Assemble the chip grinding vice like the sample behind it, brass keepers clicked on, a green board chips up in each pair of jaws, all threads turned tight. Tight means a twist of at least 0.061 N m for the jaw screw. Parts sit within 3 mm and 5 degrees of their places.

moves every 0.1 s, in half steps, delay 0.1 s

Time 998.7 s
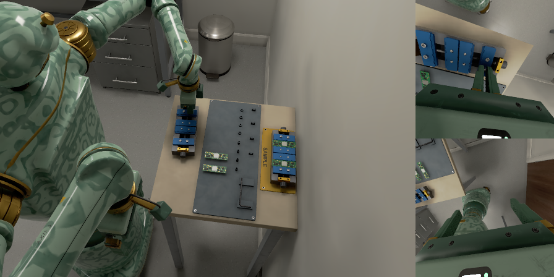C556 R461666312500600500487500401110e427624250 L486728433501600500527499596006e454657497

L496502499500616500500
L498502500500612500500
L498502500500604500500
L498502500500584500500e500500500
L498500500500560500510
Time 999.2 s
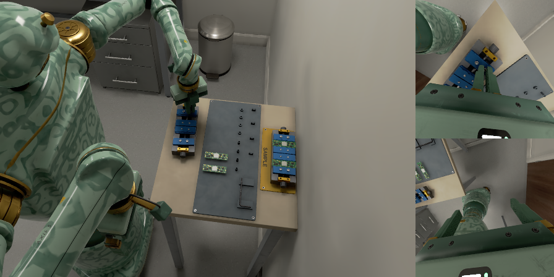C556 R461666312500600500487500401110e427624250 L486728433501600499596499527006e453658497

L498500500500534500506
hold
L498500500
L498500500500498500500
L500498500500476500500
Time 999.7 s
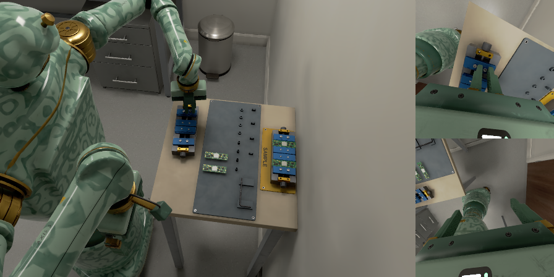C556 R461666312500600500487500401110e427624250 L485728433501600499600499506012e453659497

L500496500500448500500
L500496500500420500500
L500498500500400500500
L500498500498390500500
L500500500498388500500e502488498
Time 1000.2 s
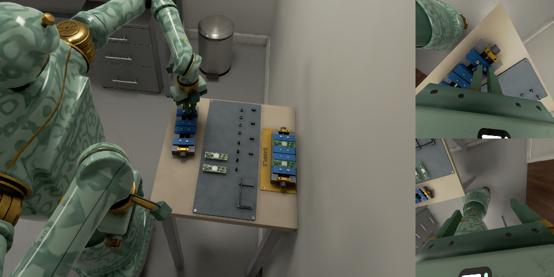C556 R461666312500600500487500401110e427624250 L486728433501600500574500567012e453658497

L498500500500388500500
L500498500500390500500
L500498500498388500500
L500500500498388500500
L498500500500388500500
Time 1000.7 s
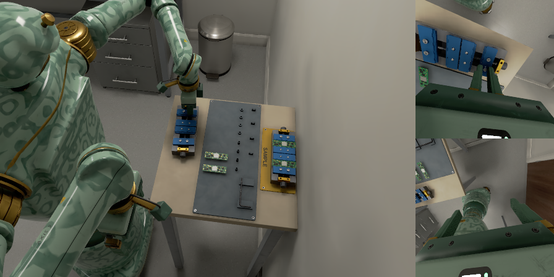C556 R461666312500600500487500401110e427624250 L486728433501600499476501597012e454656497

L498500500500390500500e505488497
L500498500500388500500
L500498500498388502500
L498500502498388502500
L500500502500390500500
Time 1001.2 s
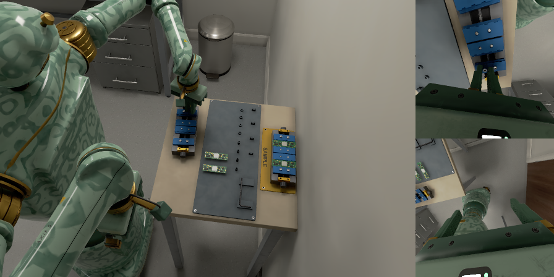C556 R461666312500600500487500401110e427624250 L486728433501600500404501527012e454654496

L500498500500388500500e505490495
L500498500500388500500
L500500500498388500500
L498500500498388500500
L498498500500388500500e505484497
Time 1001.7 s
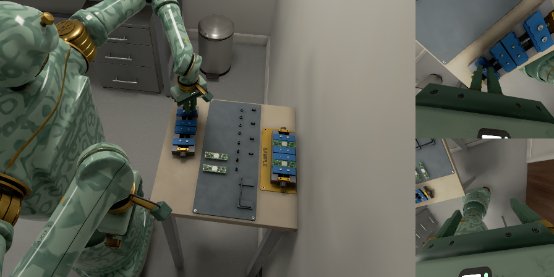C556 R461666312500600500487500401110e427624250 L486728433501600500430500428012e455652496

L498498500500390502500
L500500500498390502500
L500500500498388500500
L500498500500388500500
L500498500500388500500
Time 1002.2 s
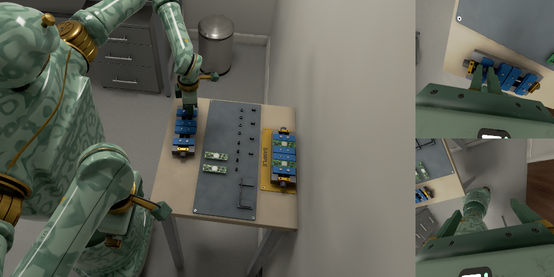C556 R461666312500600500487500401110e427624250 L486728433500600500529499404012e455649495

L500500500500388500500
L498500500498390500500e500486498
L498500500498428500500
L500498500500472500500
hold
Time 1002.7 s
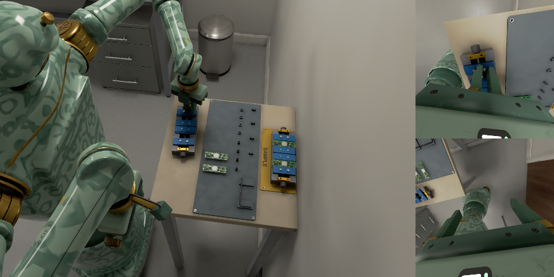C556 R461666312500600500487500401110e427624250 L486728433501600499591499459012e456647495

hold
L498500502
L498502502
hold
L498502500500500500488
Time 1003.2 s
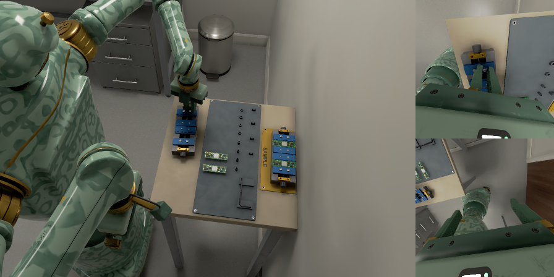C556 R461666312500600500487500401110e427624250 L486728434500600500592499460012e456647495

hold
hold
hold
L500500500500508500500
L500500500500544500500
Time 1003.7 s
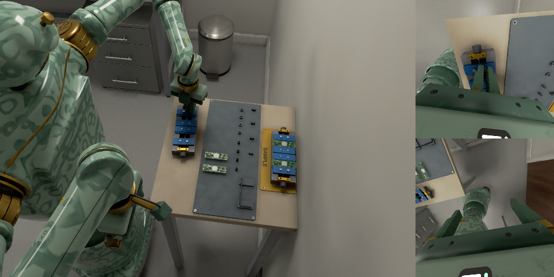C556 R461666312500600500487500401110e427624250 L486728434500600500591499458007e456647495

L500500500500582500500
L500500500500602500500
L498500500500612500500
L498500500500616498500
L498500500500616498500
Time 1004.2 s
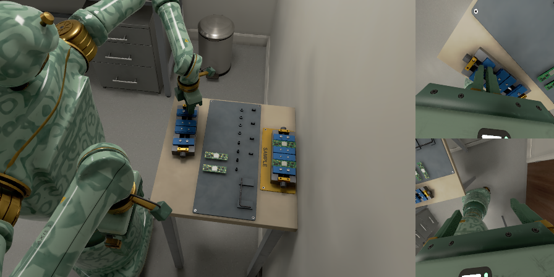C556 R461666312500600500487500401110e427624250 L486728434500600499519499402007e455650496

L498500500502616500500
L498500500502616500500
L498500500502618500500e500504502
L498500500500616500500
L498500500500616500500
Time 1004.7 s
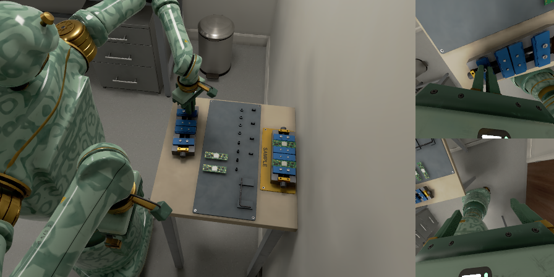C556 R461666312500600500487500401110e427624250 L486729433500600500420500439007e455652496

L498500500502616500500
L498500500502616498500
L498500500500616500500e497502504
L498500500500616500500
L498500500500614500500
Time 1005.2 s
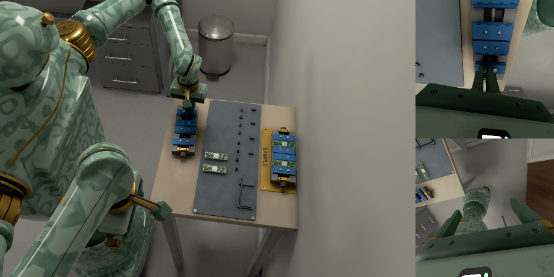C556 R461666312500600500487500401110e427624250 L485729433500600500410500544007e454654496

L498500500500616498500
L498500500500616498500
L500500500502616500500
L498500500502614500500e500502500
L498500500500616500500
